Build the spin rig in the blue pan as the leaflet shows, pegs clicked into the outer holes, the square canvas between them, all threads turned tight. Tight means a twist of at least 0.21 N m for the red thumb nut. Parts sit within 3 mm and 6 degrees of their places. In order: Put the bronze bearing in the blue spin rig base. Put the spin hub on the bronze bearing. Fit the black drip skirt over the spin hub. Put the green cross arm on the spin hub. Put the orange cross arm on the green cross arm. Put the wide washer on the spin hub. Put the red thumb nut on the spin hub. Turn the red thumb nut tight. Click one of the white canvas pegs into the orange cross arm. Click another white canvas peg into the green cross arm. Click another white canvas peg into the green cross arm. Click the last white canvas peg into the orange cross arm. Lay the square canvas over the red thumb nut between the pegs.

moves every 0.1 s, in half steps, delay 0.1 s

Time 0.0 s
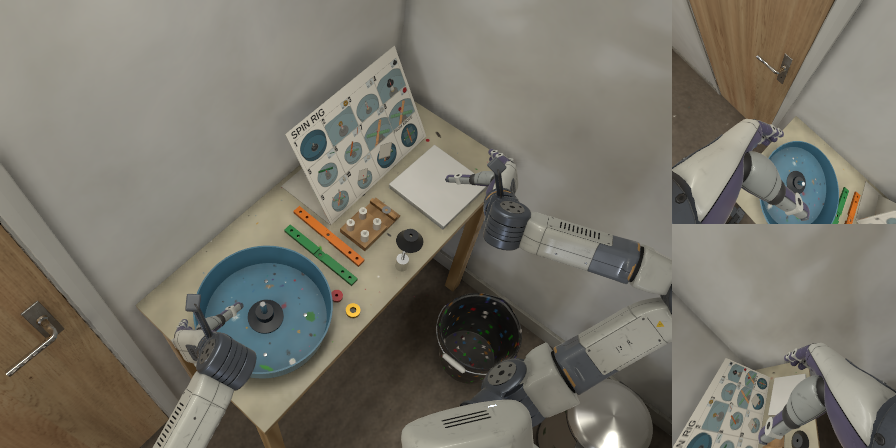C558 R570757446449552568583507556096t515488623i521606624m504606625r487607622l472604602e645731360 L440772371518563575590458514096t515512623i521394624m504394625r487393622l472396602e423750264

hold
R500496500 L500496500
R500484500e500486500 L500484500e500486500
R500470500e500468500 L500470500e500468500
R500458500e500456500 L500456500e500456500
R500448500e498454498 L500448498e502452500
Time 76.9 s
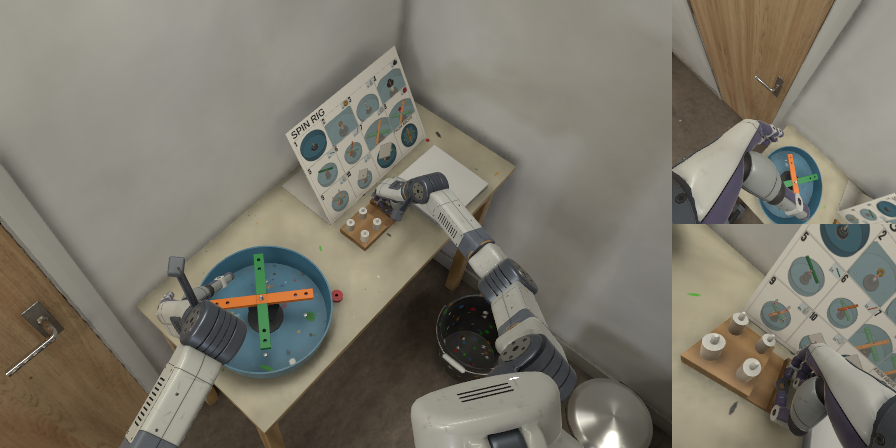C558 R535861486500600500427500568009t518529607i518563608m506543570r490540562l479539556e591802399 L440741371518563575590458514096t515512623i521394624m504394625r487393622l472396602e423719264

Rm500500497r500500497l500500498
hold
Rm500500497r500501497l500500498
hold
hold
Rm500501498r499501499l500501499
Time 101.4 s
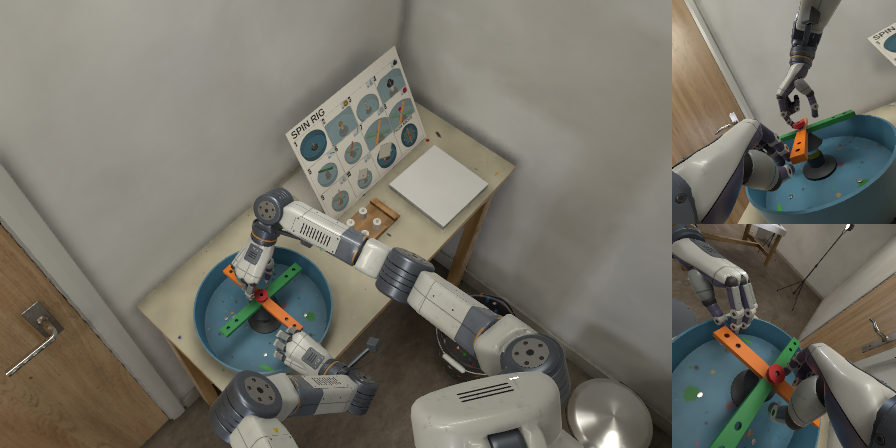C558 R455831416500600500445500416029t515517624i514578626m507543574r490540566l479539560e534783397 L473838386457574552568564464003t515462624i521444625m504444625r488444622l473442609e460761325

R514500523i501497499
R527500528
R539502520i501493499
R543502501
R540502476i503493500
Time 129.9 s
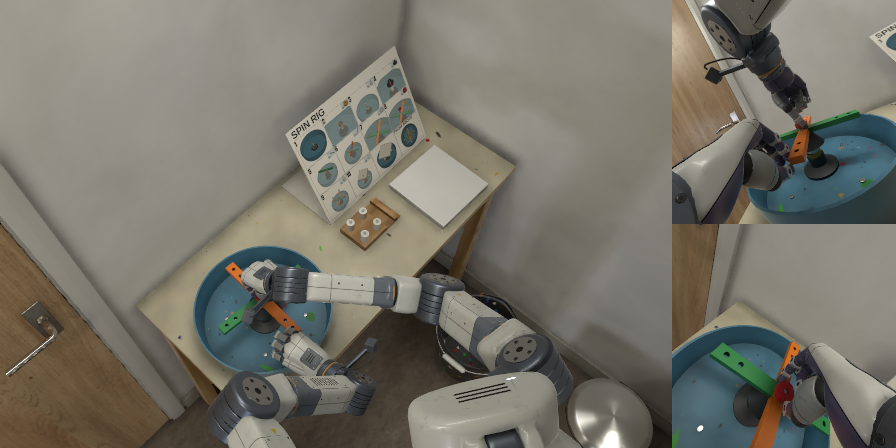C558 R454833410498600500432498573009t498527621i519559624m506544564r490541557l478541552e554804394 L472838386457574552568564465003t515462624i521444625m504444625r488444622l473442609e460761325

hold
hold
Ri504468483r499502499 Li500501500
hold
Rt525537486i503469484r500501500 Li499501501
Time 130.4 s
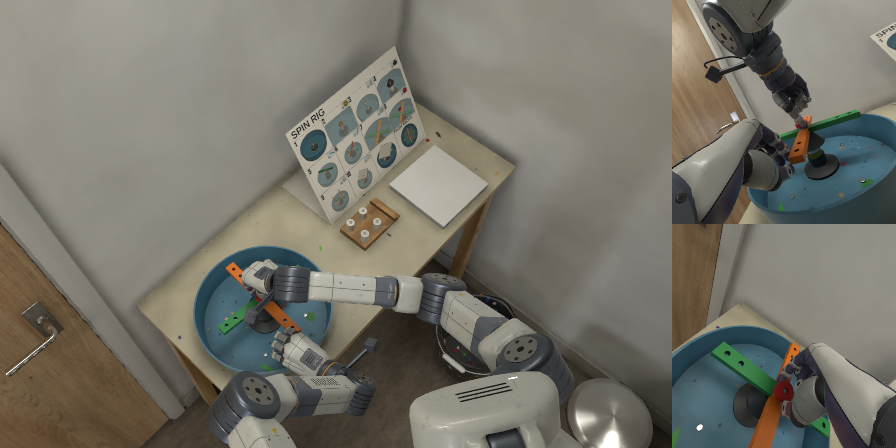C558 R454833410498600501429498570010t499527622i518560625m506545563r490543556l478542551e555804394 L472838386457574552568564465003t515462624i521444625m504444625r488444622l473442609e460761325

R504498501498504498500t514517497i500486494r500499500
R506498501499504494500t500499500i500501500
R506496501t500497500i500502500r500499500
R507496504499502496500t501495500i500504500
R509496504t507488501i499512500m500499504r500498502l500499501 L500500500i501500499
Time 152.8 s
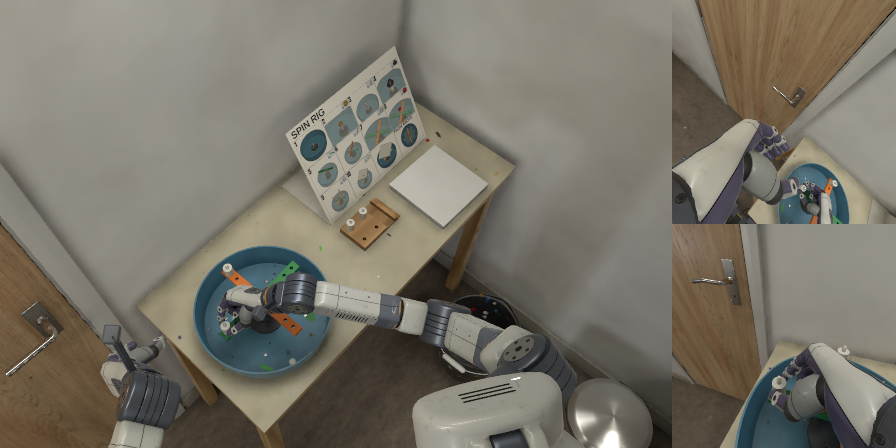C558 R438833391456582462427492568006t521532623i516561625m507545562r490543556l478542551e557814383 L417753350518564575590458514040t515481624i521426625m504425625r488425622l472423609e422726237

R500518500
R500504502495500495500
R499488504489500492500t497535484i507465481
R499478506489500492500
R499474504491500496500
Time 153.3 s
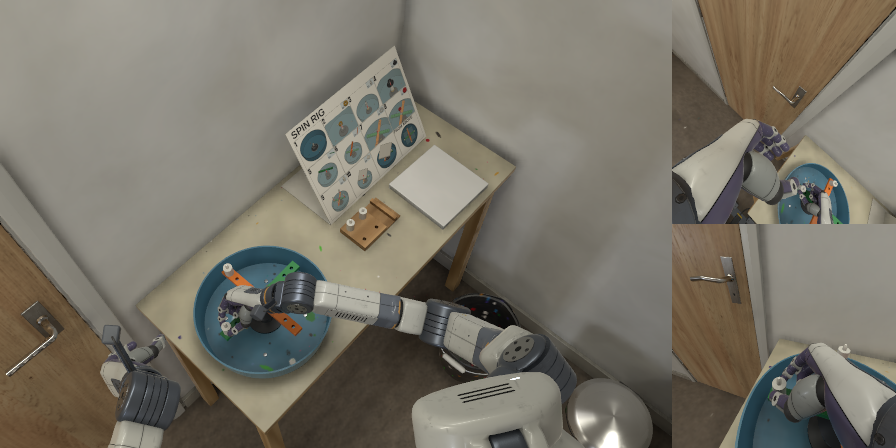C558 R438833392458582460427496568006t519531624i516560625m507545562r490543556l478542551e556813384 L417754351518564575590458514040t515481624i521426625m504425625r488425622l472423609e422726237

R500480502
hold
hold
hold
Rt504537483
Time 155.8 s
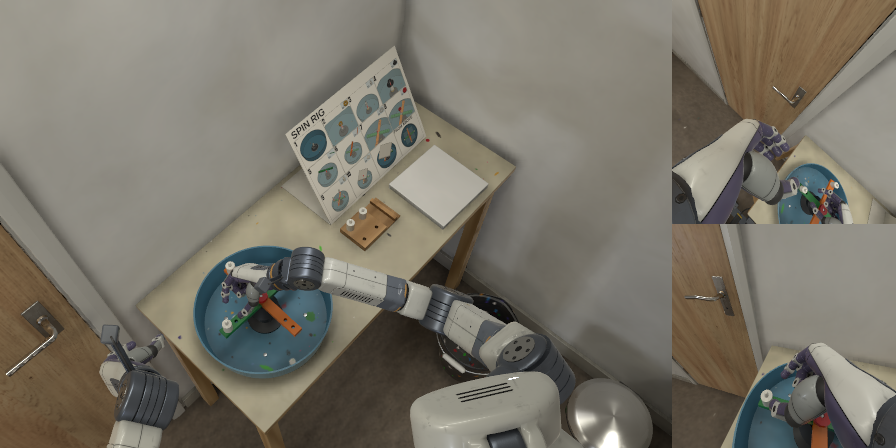C558 R444816399457581460431499572021t515522624i515572625m506543573r490540565l478540558e559809390 L416754351518564575590458514040t515481624i521426625m504425625r488425622l472423609e422726237

R579486580498512500500l501499501e572486529
R580494578500512500500
R578500578500514502500
R577504580500514502500
R577508580498512500500
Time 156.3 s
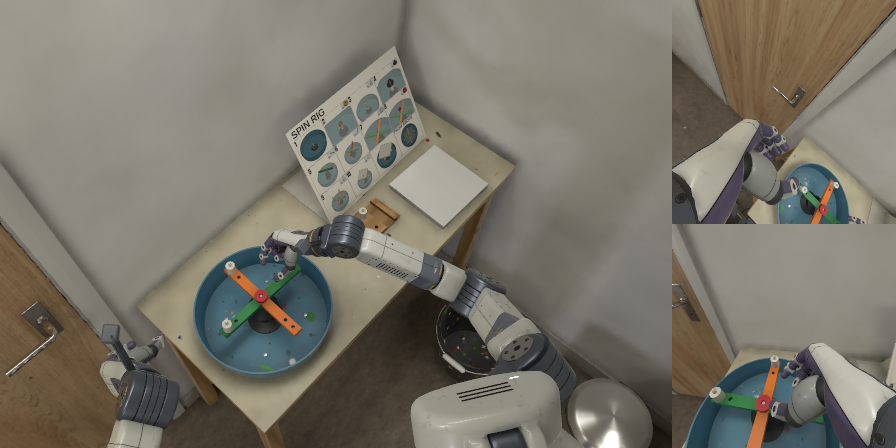C558 R465813420452580465440499580021t515522624i515572625m506543574r490540566l479539560e577806396 L416754351518564575590458514040t515481624i521426625m504425625r488425622l472423609e422726237

R578512578498512500500
R580516578500514500500
R578518578500514500500
R578522578500514500500
R576524577500512500500
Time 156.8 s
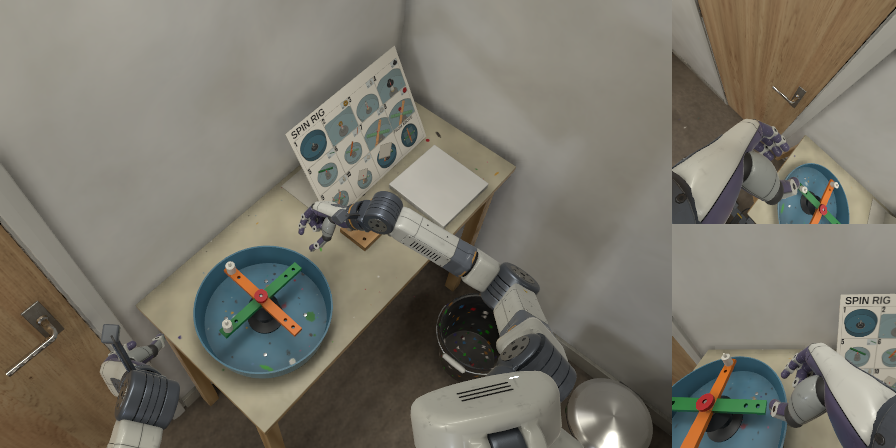C558 R485816441448580470450500587021t515521624i515572625m506543574r490540566l479539560e594803398 L416754351518564575590458514040t515481624i521426625m504425625r488425622l472423609e422726237

R576528575500512500500
R574532575500514500500
R574538575500514500500
R572542574498514502500
R571548572498514502500
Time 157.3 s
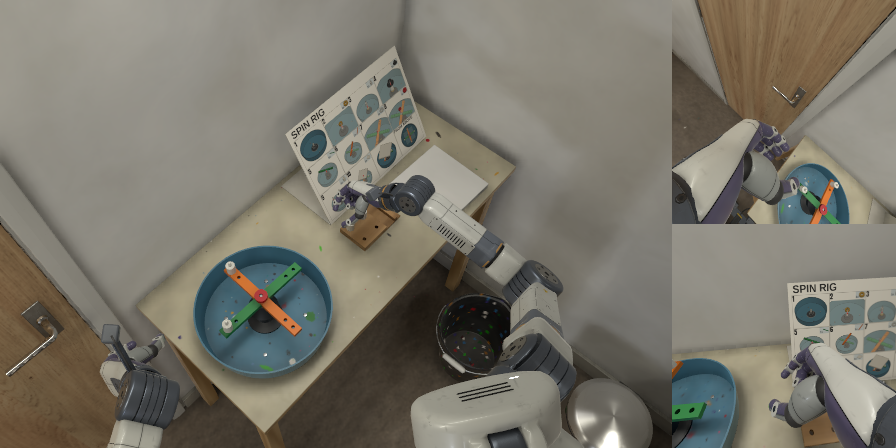C558 R505824461444580476460500592021t515521624i515572625m506543574r490540566l479539560e604800397 L416754351518564575590458514040t515481624i521426625m504425625r488425622l472423609e422726237

R566558567500514500500
R554564554502512500500
R541566539500508500500
R524554523
R510534510
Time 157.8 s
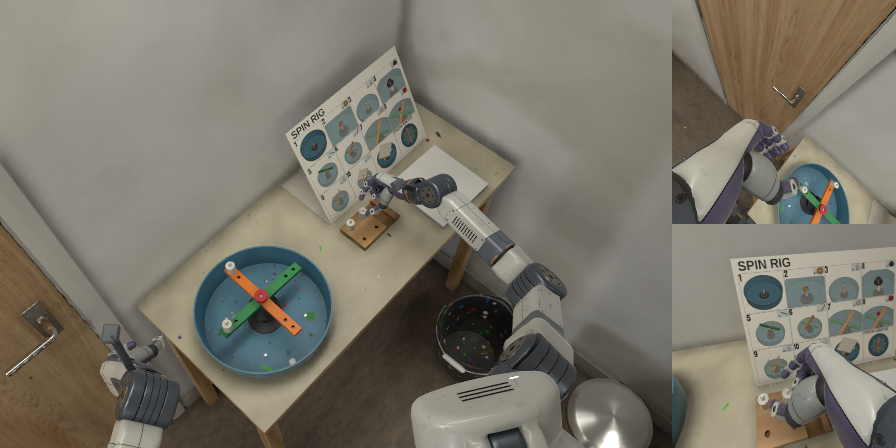C558 R521839477441579481470500595021t515521624i515572625m506543574r490540566l479539560e605801396 L417754351518564575590458514040t515481624i521426625m504425625r488425622l472423609e422726237

R502516502
R500504500
hold
R500500500500502500500
hold
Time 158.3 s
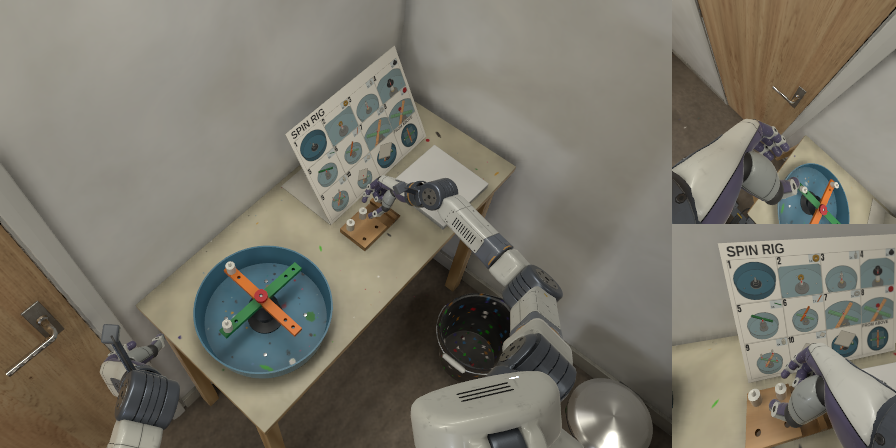C558 R522843478441579481470500596021t515521624i515572625m506543574r490540566l479539560e603802395 L416754351518564575590458514040t515481624i521426625m504425625r488425622l472423609e422726237

hold
R498502502
R490514510
R484526519
R487534516
R494538509t500504500i500496500
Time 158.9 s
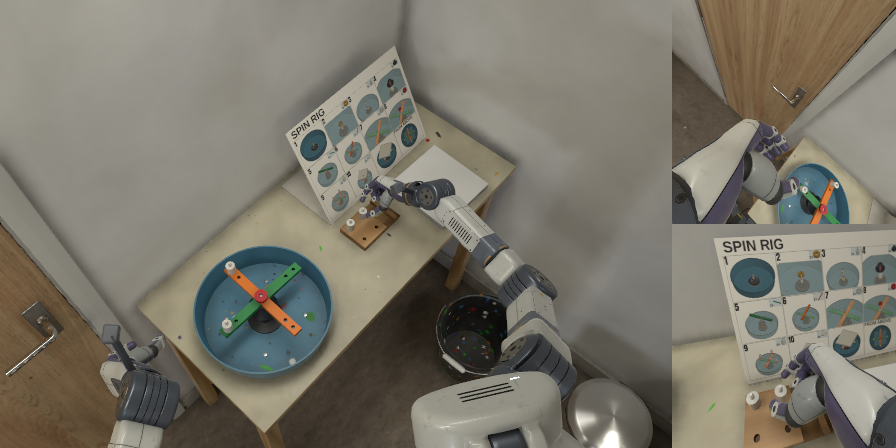C558 R520846480441579482471501596021t515521624i515572625m506543574r490540566l479539560e600803396 L417753351518564575590458514040t515481624i521426625m504425625r488425622l472423609e422726237

R498538502
R500532500t500504500i500496500
R500518500t500504500i500495500
hold
Rt500503500i500495500
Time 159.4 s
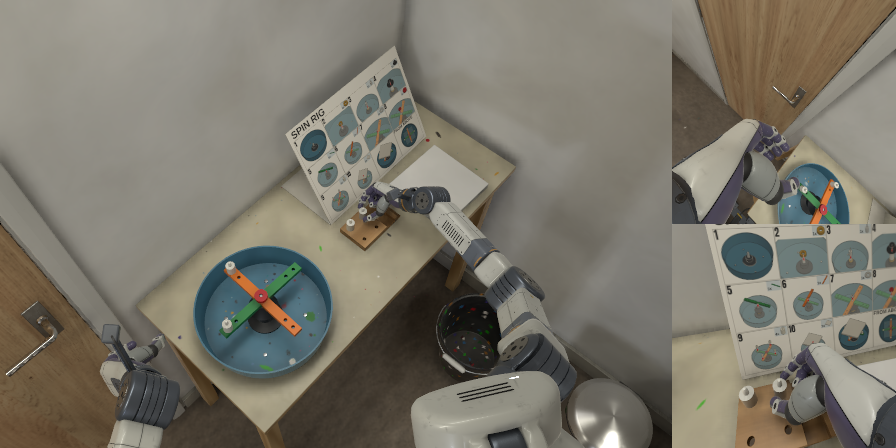C558 R519854481441579482471501596014t515526624i515568625m506543574r490540566l479539560e595805396 L417754351518564575590458514040t515481624i521426625m504425625r488425622l472423609e422726237

Rt499503500i500495500
Rt499503500i500495500
Rt500499500i500499500
Rt501514496i502486495m500500499r500500499l500500499
R500502500t503528489i505473488m500500497r500500497l500500497
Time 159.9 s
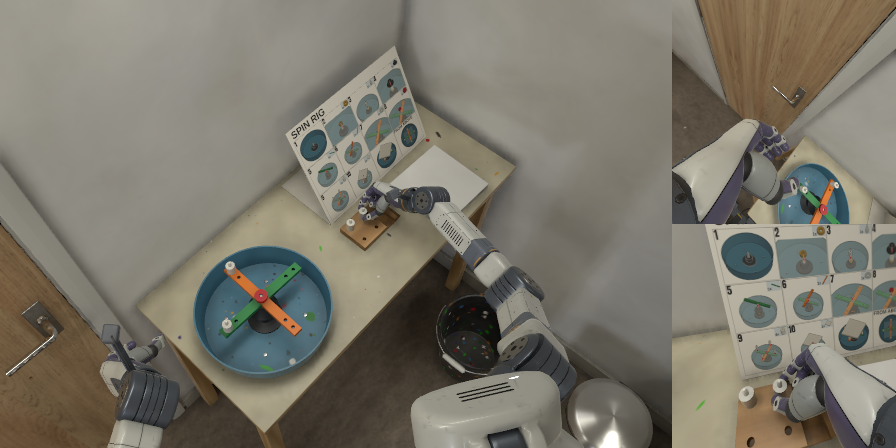C558 R519854481441579482471500596010t515528624i515563626m506543574r490540566l479539560e595805396 L416754351518564575590458514040t515481624i521426625m504425625r488425622l472423609e422726237

R500498500t505538482i507465481l501500497
R500480500m500500497r500500497
R500462500t505536483i507465481m500500497r500500497l501501497
R497448495t504529488i505471486m500500497
R489440485t503521493i504478491m500500497r500500497
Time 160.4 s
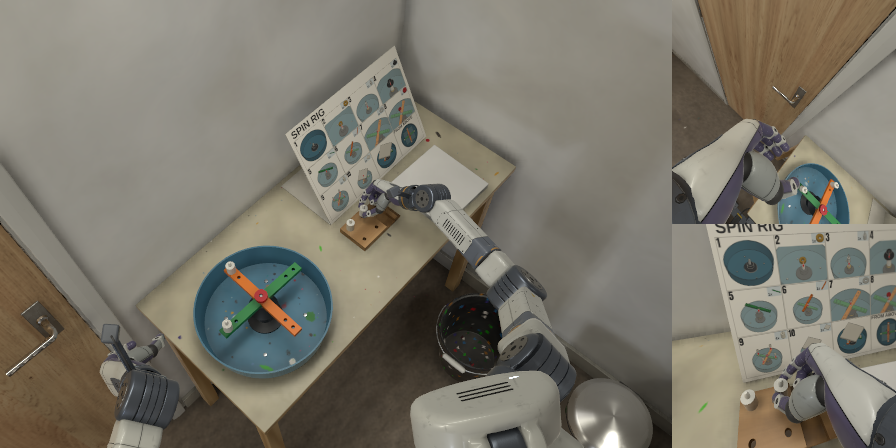C558 R519851482441579482471500596006t515532623i516561625m506543570r490540562l479539556e596804396 L416754351518564575590458514040t515481624i521426625m504425625r488425622l472423609e422726237

R472432468t502516495i503483494m500500497r500500497l500500498
R456432448500500498500t503520494i502479492m500500497l500500498
R444438435t504523491i499476489m500500497r500501497l500500498
R439444428t506528489i503473487m500500497l500501498e507502497
R436450425t506531487i503469485m500501498e497506495
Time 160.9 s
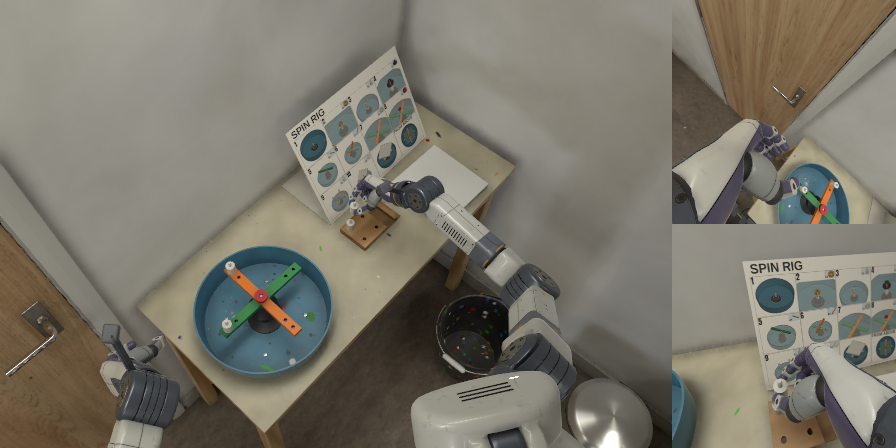C558 R511834472442580483472500596006t514531624i518561625m506544565r490540558l479540553e602802396 L416754351518564575590458514040t515481624i521426625m504425625r488425622l472423609e422726237

R436456425t507534485i501466482r499501499e485512495
R432460422t507536483i505465481m500501499l500501499
R433466421i506466481r500501499
R431472420t507536482r500502499
R431478420
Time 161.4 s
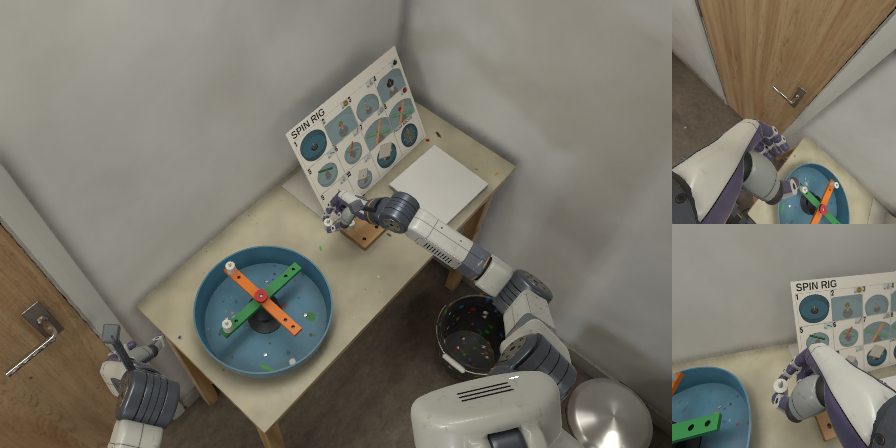C558 R494822451442580483472500596006t515531624i517560625m506545563r490541557l478541551e598806394 L416754351518564575590458514040t515481624i521426625m504425625r488425622l472423609e422726237

R431488422t507533485i506468484
R434502425t505529488i505471487
R449522440t504526490i505475489
R465536460t501518494i503482493m500501499r500501499
R485536483t500516495i503484494
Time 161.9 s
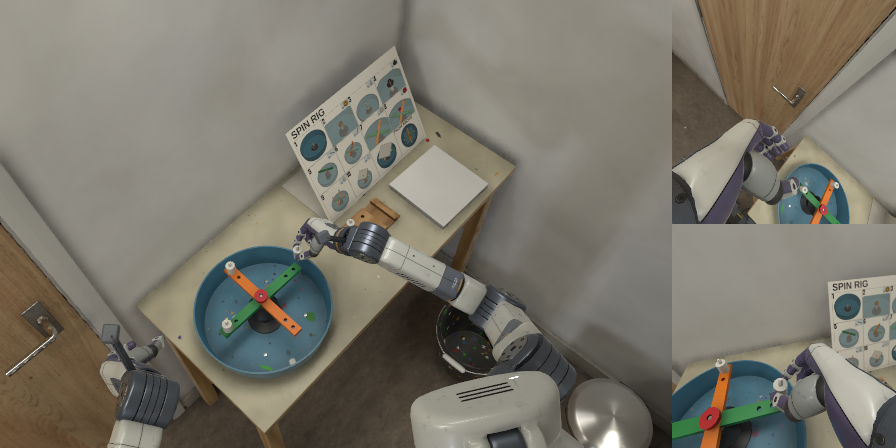C558 R477821432442580483472500596007t518531624i515561625m507545562r490543556l478542551e586813389 L416754351518564575590458514040t515481624i521426625m504425625r488425622l472423609e422726237

R497522495
R502510500m500500501
hold
R500500500
hold
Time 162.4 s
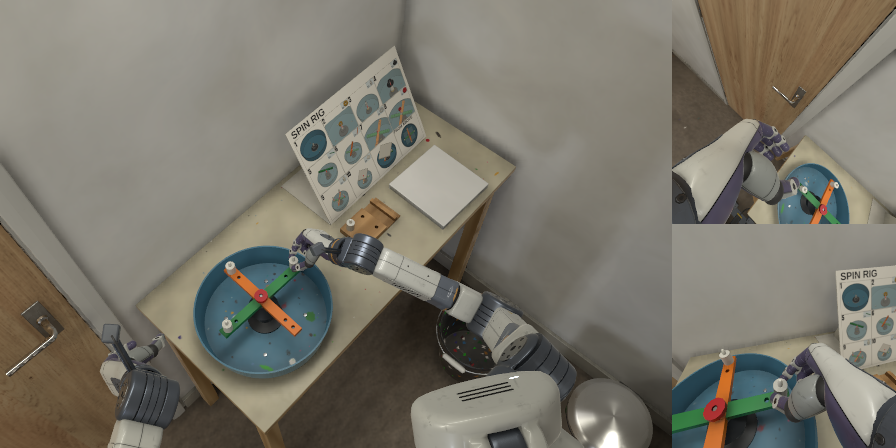C558 R475827429442580483472500596008t517530624i516561625m507545562r490544555l478542551e585815387 L416754351518564575590458514040t515481624i521426625m504425625r488425622l472423609e422726237

hold
R498504500502500498500
R496508499503500496500
R496510499
R498512500
R500514500
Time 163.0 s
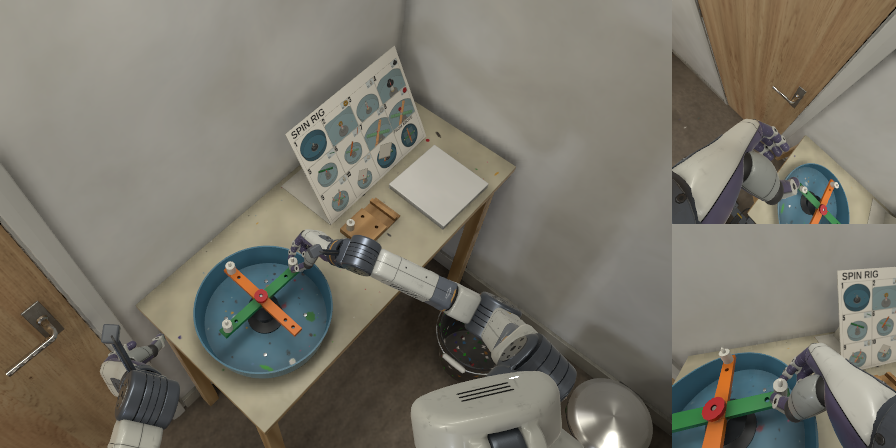C558 R475828429443581484472499596008t517530624i516561625m507545563r490544555l478542551e584815386 L416754351518564575590458514040t515481624i521426625m504425625r488425622l472423609e422726237

R500512500
R500512500502500502500
R500512500t499517494r500499500e509500498
R502510500t500519494i503482493
Rt499522492i503478491
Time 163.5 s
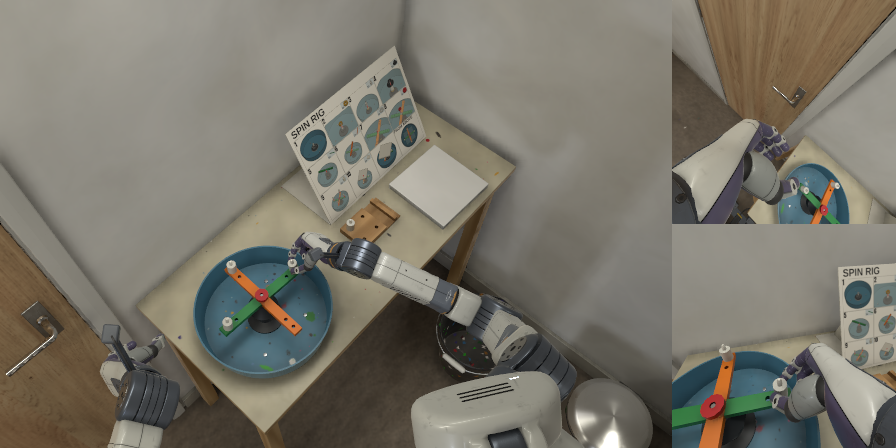C558 R474830429442580484472498596008t518530624i516561625m507545563r490544555l478542551e585816385 L417753351518564575590458514040t515481624i521426625m504425625r488425622l472423609e422726237

Rt500526490i504474489
Rt500529488i506471487
Rt501534484i507467482
R500500500t501535483i507465481
R500492500
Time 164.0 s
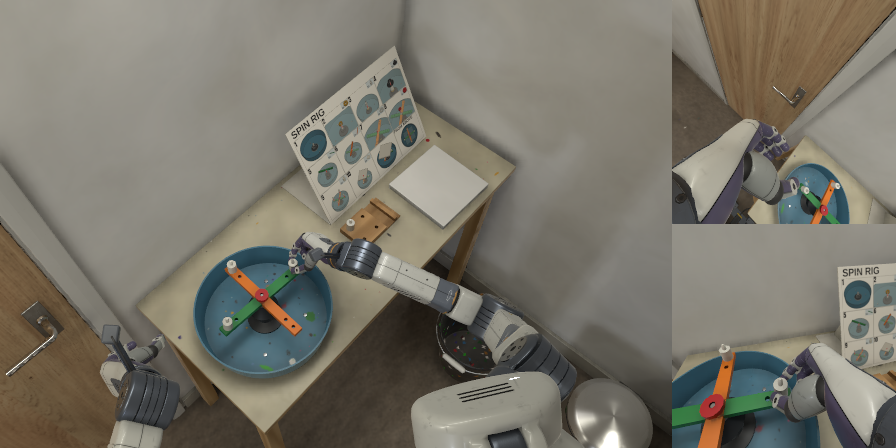C558 R475830429442580484472498596007t518532624i516561625m507545563r490543556l478542551e585816386 L417754351518564575590458514040t515481624i521426625m504425625r488425622l472423609e422726237

R498486500
R498482502500500498500t501532486i506467483
R500484500t500524491i505474489m500500499r499501499
R500488500t500516495i503482493l500501499
R500494500t501515495i502483494l500501500
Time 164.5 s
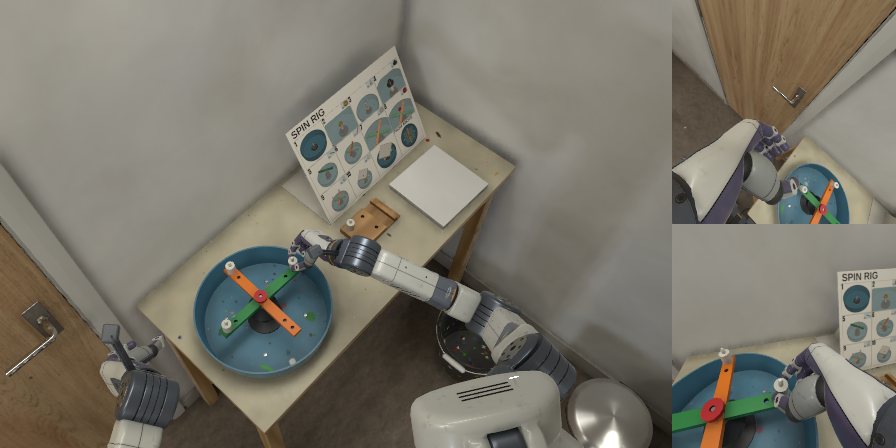C558 R474827430443581484472499596007t515532624i516561625m507545562r490543555l478542551e584815387 L416754351518564575590458514040t515481624i521426625m504425625r488425622l472423609e422726237

hold
Rt502516495m500500501r500500501l500500501
hold
hold
R498504500498500502500
R498510500496500501500
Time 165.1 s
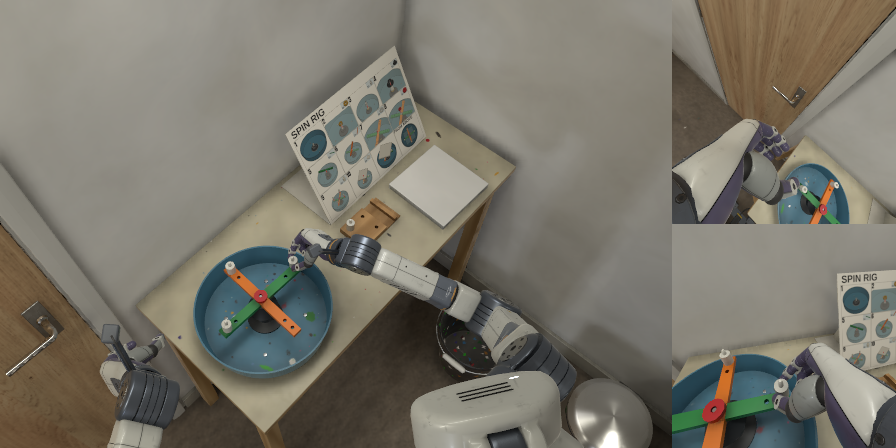C558 R474826430443581484472499596008t515531624i515561625m507545562r490544556l477542551e584815387 L416754351518564575590458514040t515481624i521426625m504425625r488425622l472423609e422726237

R498512500498500502500
R500512500
R500512500
R500512500
R500512498500500502500
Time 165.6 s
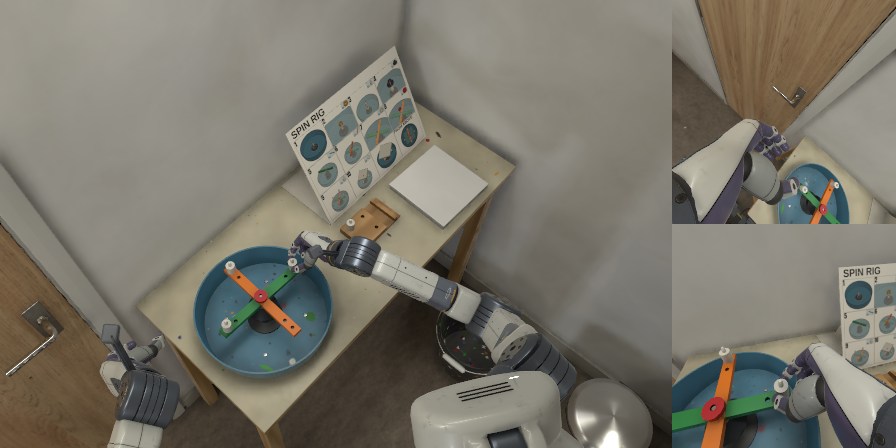C558 R474829429442580483472500596008t515531624i515561625m507545562r490544556l477542551e584815386 L416754351518564575590458514040t515481624i521426625m504425625r488425622l472423609e422726237

R500512498
R502508500
Rt503520493i504480492l501499500
R500506500500500500500t503524491i504476490
Rt503528489i505473487
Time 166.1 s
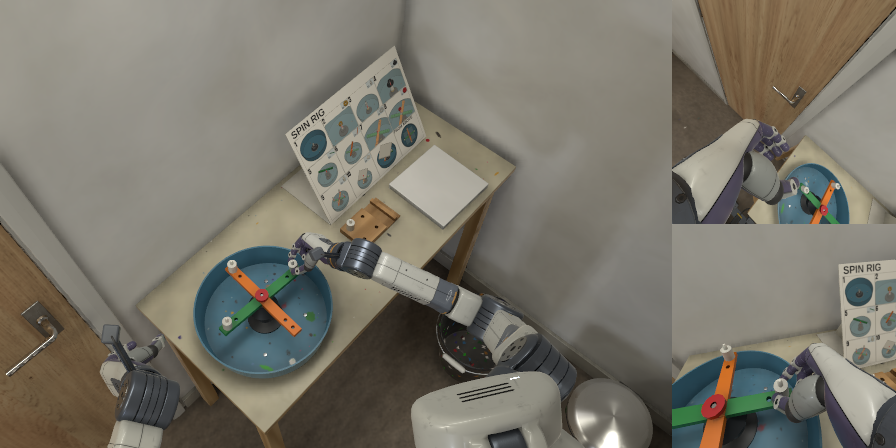C558 R474831429441579483472500596007t515531624i516561625m507545562r490544556l478542551e585816385 L417753351518564575590458514040t515481624i521426625m504425625r488425622l472423609e422726237

Rt504531487i502470485
Rt506528489i497472486
Rt509530487i503470485
R502508502500500500500t509536483i506466482
R504514501501500504500i506467482
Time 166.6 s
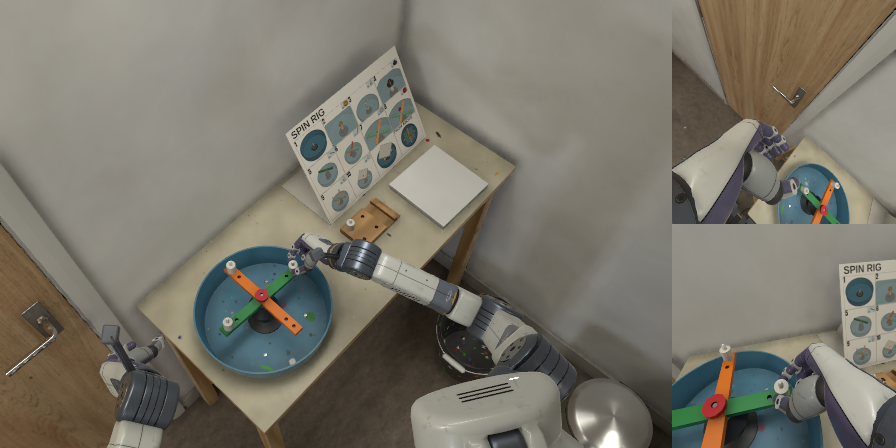C558 R474831429441579483471499596007t514531624i517560625m507545563r490543556l478542551e585816385 L416754351518564575590458514040t515481624i521426625m504425625r488425622l472423609e422726237

R506520499503500507500
R506526499502500509500
R504528499501500506500
R502530498499500504500
R500530498t501535483
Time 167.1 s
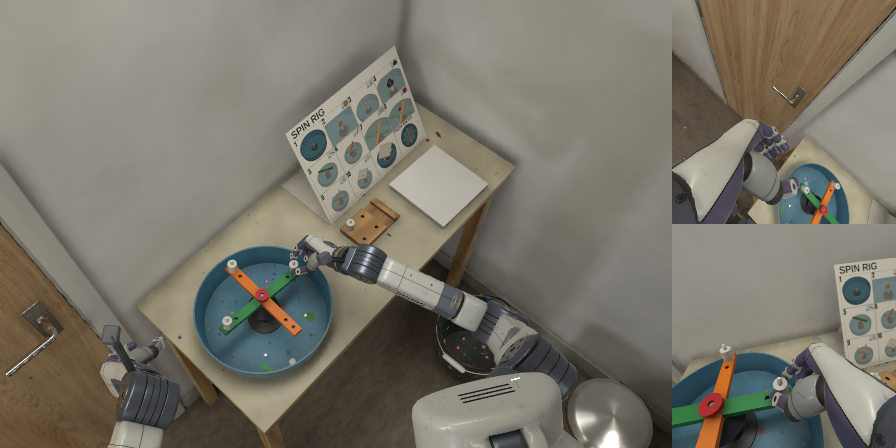C558 R475833429436575485472495596006t520532624i516560625m507545563r490543556l478542551e588817382 L417753350518564575590458514040t515481624i521426625m504425625r488425622l472423609e422726237

hold
R498516498497500493500
R494500499495500487500
R492486498495500483500
R492476498497500487500
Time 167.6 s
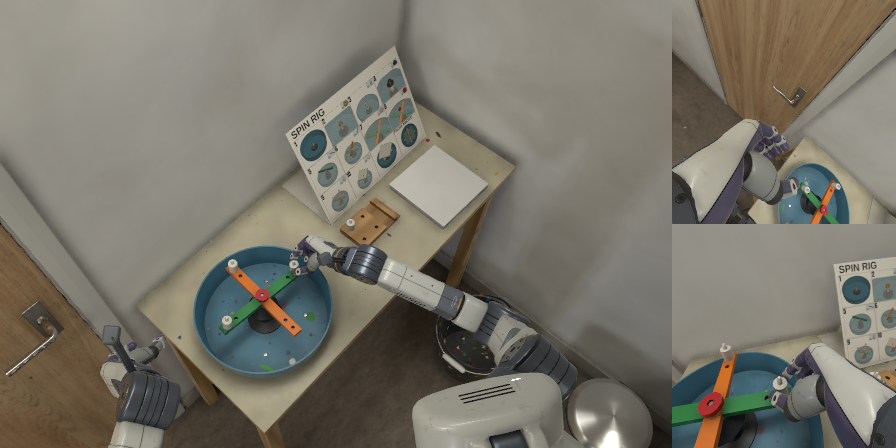C558 R475833429437576484472496596006t520532623i516560625m507545563r490543556l478542551e587817383 L417753350518564575590458514040t515481624i521426625m504425625r488425622l472423609e422726237

R494476499497500493500
Rt500529488i505472487r500500499
Rt500521493i504479492m500500499l500501499
Rt499515495i502484494
Rt500516495
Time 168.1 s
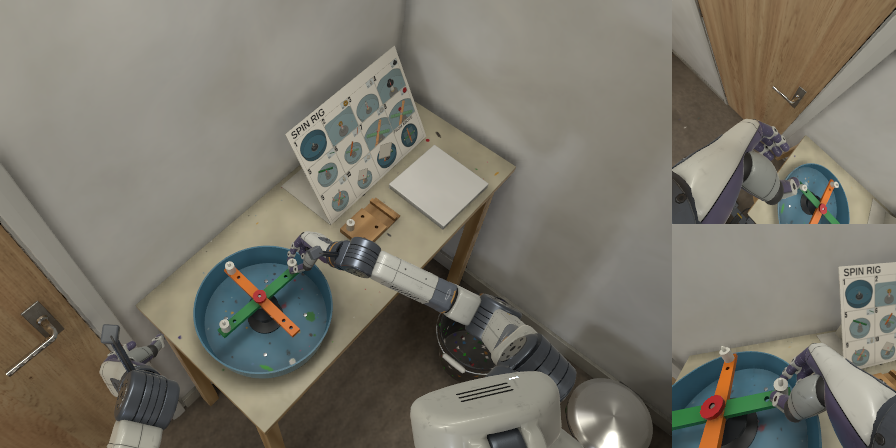C558 R474829429442580483471500596007t519531624i517560625m507545562r490543555l478542551e584816386 L416753351518564575590458514040t515481624i521426625m504425625r488425622l472423609e422726237

Ri501484494l501500500
hold
R502498500
R502492500
R500486500
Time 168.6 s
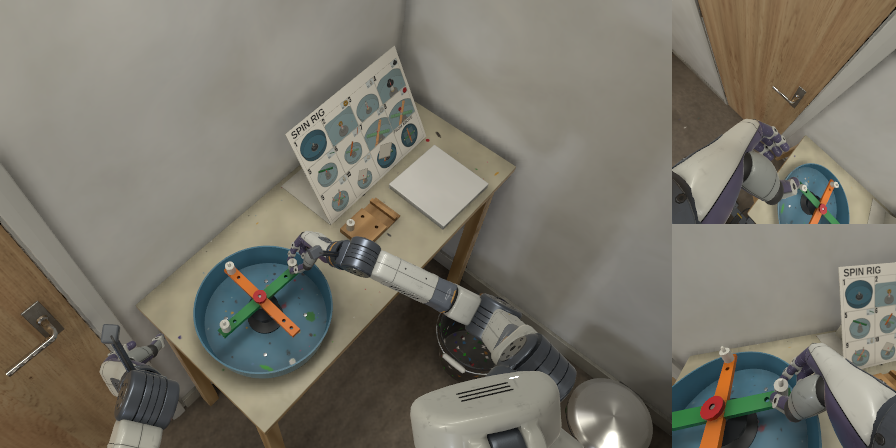C558 R474829429442580483471500596007t518531624i516560625m507545562r490543555l478542550e584816386 L416754351518564575590458514040t515481624i521426625m504425625r488425622l472423609e422726237

R500484502t502519493i503483493m500500501r500500501
R500486500t503523491i504479491
Rt503517494i503485494
R500500500t502516495
Ri502484494
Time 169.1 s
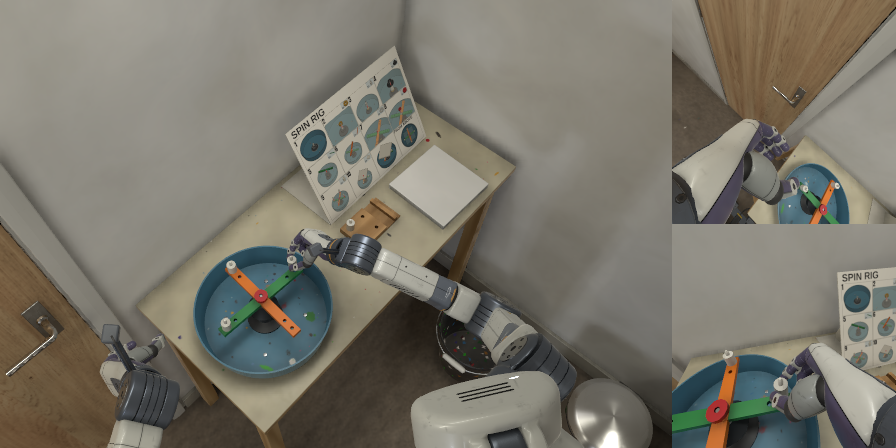C558 R474826429442580483471500596007t519531624i517561625m507545562r490543556l478542550e584815386 L416753351518564575590458514040t515481624i521426625m504425625r488425622l472423609e422726237

hold
hold
R504508499507500506500
R509516498514500509500e528512481
R509518498512500509500t501518494i502482494l500500501e526510485
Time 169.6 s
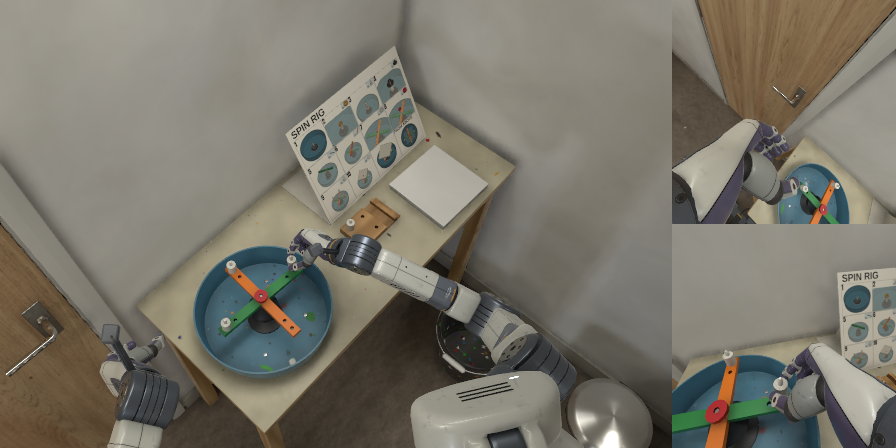C558 R474827429441579484471498596007t520531624i516561625m507545563r490543556l478542550e584815386 L416754351518564575590458514040t515481624i521426625m504425625r488425622l472423609e422726237

R502514498t501516495i502484495
R500512500
R498514500
R500514500
R500512500502500502500
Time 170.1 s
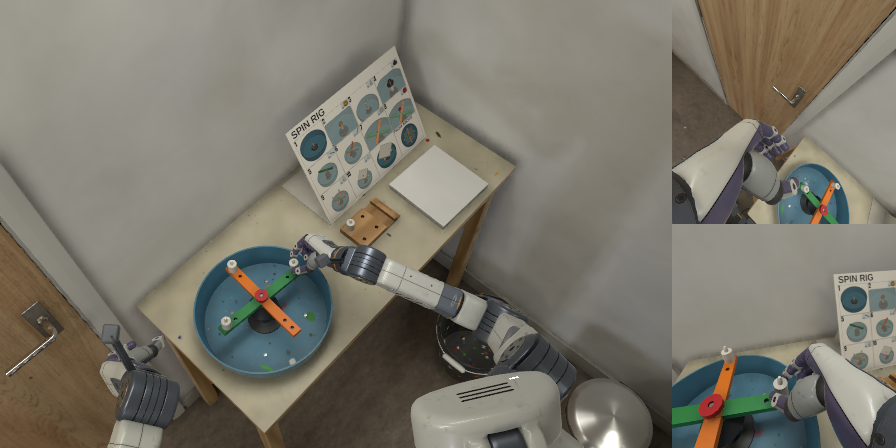C558 R475831429438578489472491596007t520532624i515561625m507545562r490543556l478542551e588817383 L416754351518564575590458514040t515481624i521426625m504425625r488425622l472423609e422726237

R502510500t500517494i503482493
Rt500521492i504478491
Rt500524491i505475489
Rt500528488i505472486
R500506500500500500500t501533485i507467483
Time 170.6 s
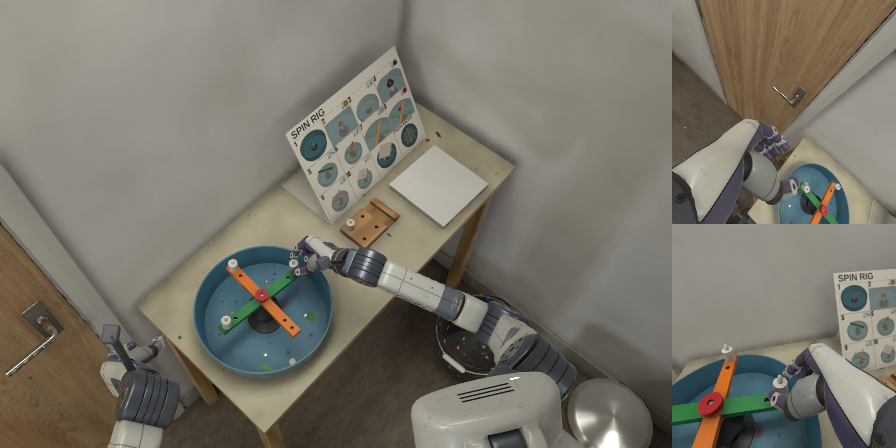C558 R475832429437577489472490595006t522532623i515561625m507545562r490543556l478542551e588818382 L417753351518564575590458514040t515481624i521426625m504425625r488425622l472423609e422726237

R502512500502500502500t500534483i507466481
R504518501503500507500
R504524499502500509500
R504530499502500509500
R504536499t497532485
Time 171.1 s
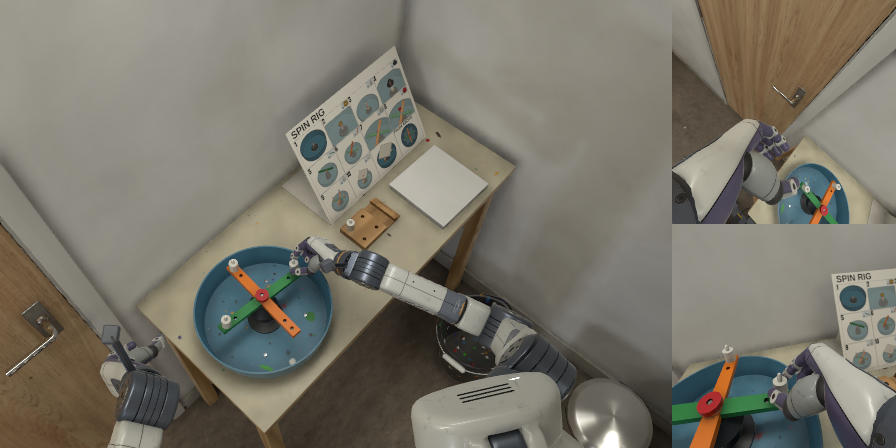C558 R475833429433574491472487595004t525534623i516560625m507545562r490543556l478542551e590819380 L417753350518564575590458514040t515481624i521426625m504425625r488425622l472423609e422726237

R504540499500500502500
R502524502t494521490i505477487
R502514500498502498500
R500496502496502491500
R496476501495500485500t492519490i505477486
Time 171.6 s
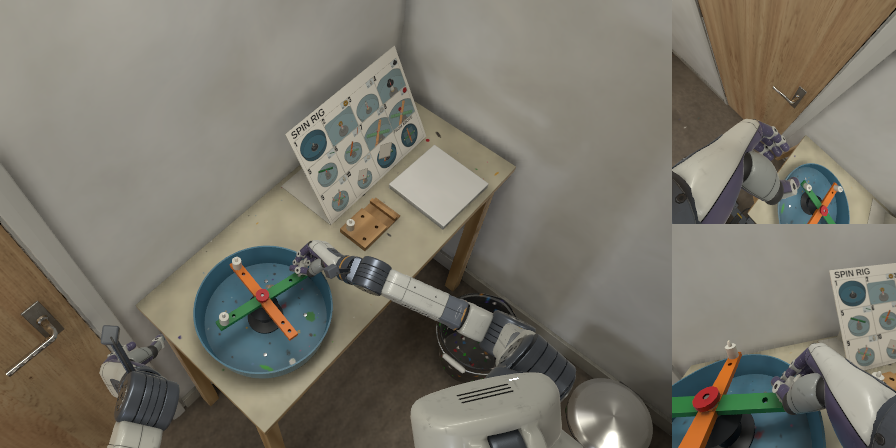C558 R476836429431572491473485595000t528549618i518547621m507546561r490543556l478542551e591820378 L416753350518564575590458514040t515481624i521426625m504425625r488425622l472423609e422726237

R495466503495500487500
R496466501496500491500t493520490i505477486
R498480500t492517491i504480488r500500499
R500492500500498498500t492516492i504482489
Rt492517491i504480488
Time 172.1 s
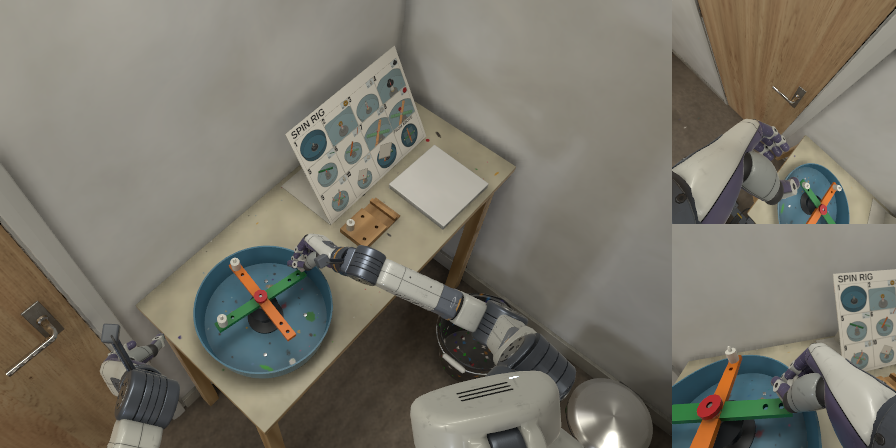C558 R475830429438577489472491596000t528550619i518545621m507545562r490543556l478542551e587818383 L416754351518564575590458514040t515481624i521426625m504425625r488425622l472423609e422726237

Rt492518490
R500498500t493520489i505479487
R500492500t493521489i505478486
R500486500t493521488i505477485
R500486500t493522488i505476485
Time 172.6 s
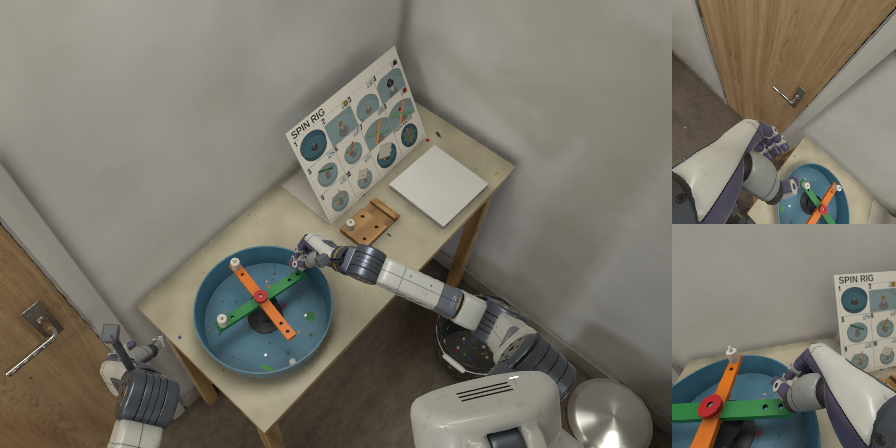C558 R475829429438578488471491595000t528550619i518545621m507545562r490543556l478542551e588817383 L416754351518564575590458514040t515481624i521426625m504425625r488425622l472423609e422726237

R500490500t493522487i505476484
hold
Rt492516491i504482489l500500499
Rt491513494i503485492
hold
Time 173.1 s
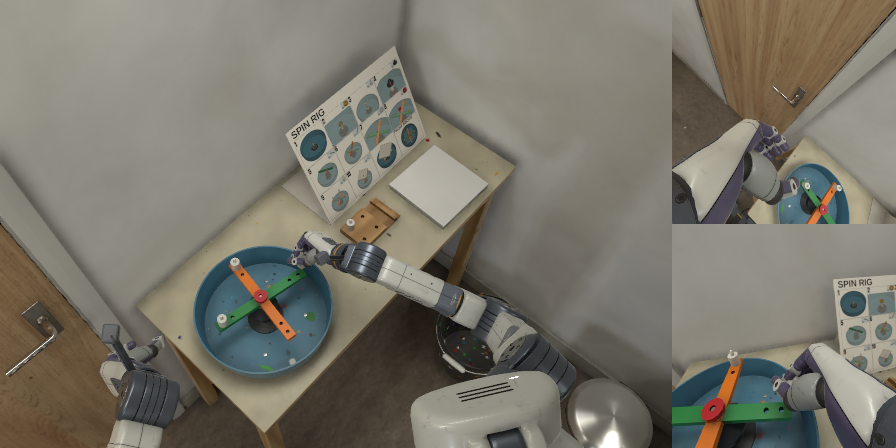C558 R475827429438577489471491595000t528550619i518544621m507545562r490543556l478542551e587817384 L416754351518564575590458514040t515481624i521426625m504425625r488425622l472423609e422726237

Rl501500500
hold
R500500500502502498500i503483491
R497502495511504498500
R495504493519506498500e495512485
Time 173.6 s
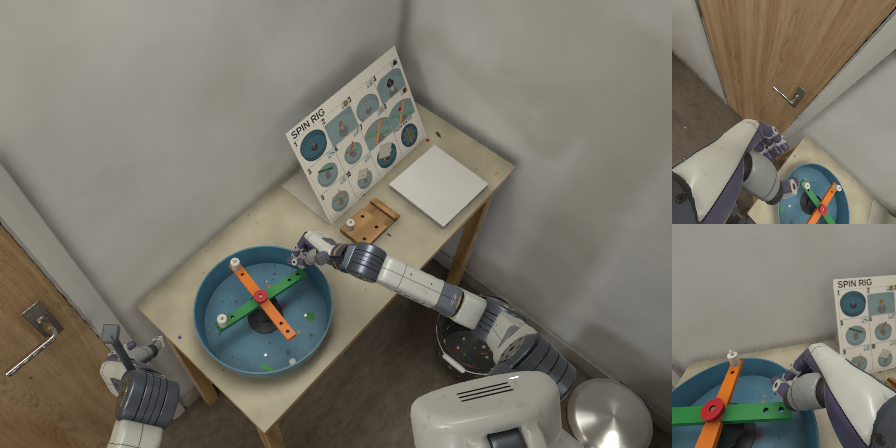C558 R475827429438578489472491595000t528549620i518545622m507545562r490543555l478542550e587817384 L416754351518564575590458514040t515481624i521426625m504425625r488425622l472423609e422726237

R494504491523508497500
R494504491525508497500t491515492
R494506491525510497500
R494506491525510497500
R491504492525508497500t491515493
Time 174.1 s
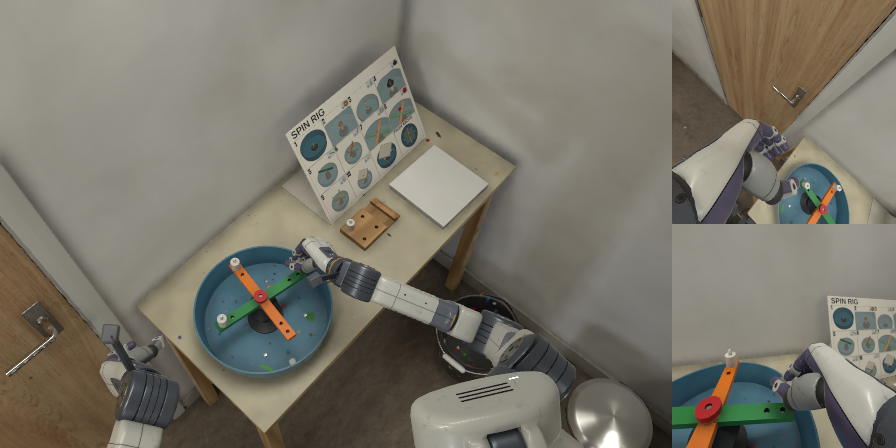C558 R474828428440580509478472593000t528549620i518545622m507545562r490543555l478542550e585821378 L416754351518564575590458514040t515481624i521426625m504425625r488425622l472423609e422726237

R493506492525508497500
R495506493519506498500
R497504495513504499500
R498502498508504500500
R500502500504502499500i503482490
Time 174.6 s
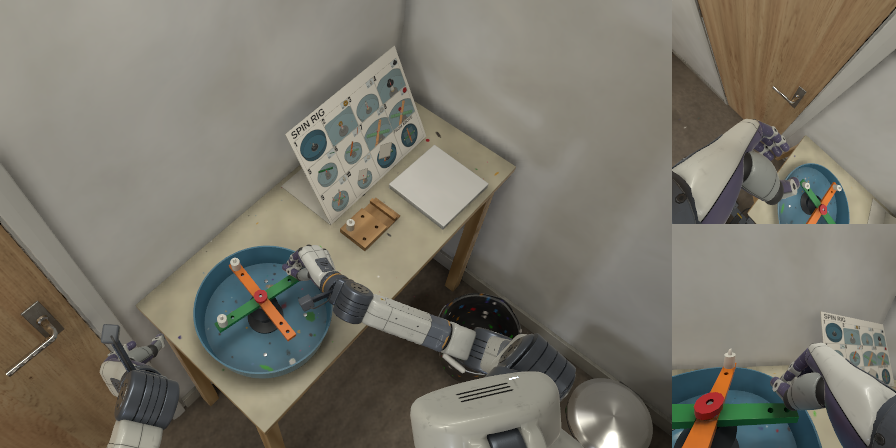C558 R472829427443577528482456588000t528549620i518545622m507545562r490543555l478542550e582825370 L416754351518564575590458514040t515481624i521426625m504425625r488425622l472423609e422726237

R500500500
hold
hold
R500502500498500502500
R498504502495500505500
